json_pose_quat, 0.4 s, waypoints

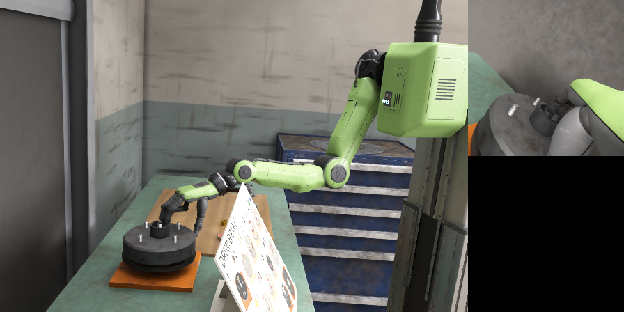R 680 -61 938, 40 7 -92, 91 11 40, 72, tips 15 -5 124, 21 82 126, 8 82 126, -10 44 56. Base. Camera 884 1001 1380, -30 -93 -22, -95 29 6
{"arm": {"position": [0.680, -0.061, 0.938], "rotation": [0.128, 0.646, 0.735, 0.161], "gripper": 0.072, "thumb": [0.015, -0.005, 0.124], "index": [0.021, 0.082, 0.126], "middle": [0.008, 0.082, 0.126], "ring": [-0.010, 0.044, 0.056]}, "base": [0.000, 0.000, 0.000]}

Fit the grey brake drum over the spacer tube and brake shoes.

{"arm": {"position": [0.678, -0.059, 0.943], "rotation": [0.140, 0.643, 0.732, 0.175], "gripper": 0.057, "thumb": [0.018, 0.040, 0.122], "index": [0.022, 0.066, 0.124], "middle": [0.006, 0.066, 0.121]}}
